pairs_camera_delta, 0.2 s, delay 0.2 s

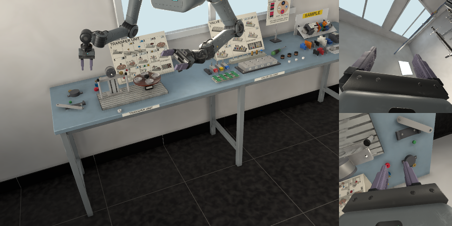R -519 -284 2031, -13 82 56, -96 4 -29, 41. L 5 -251 1533, -69 20 -70, 61 68 -40, 94. Base. Camera 1871, -9 -83 -55

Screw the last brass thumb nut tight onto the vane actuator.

R: position x=-42 y=+4 z=+14 rotation rx=+3.6 ry=-5.0 rz=-4.6 | L: position x=+0 y=+0 z=+0 | base forward=+0 left=+0 turn_left=+0.0
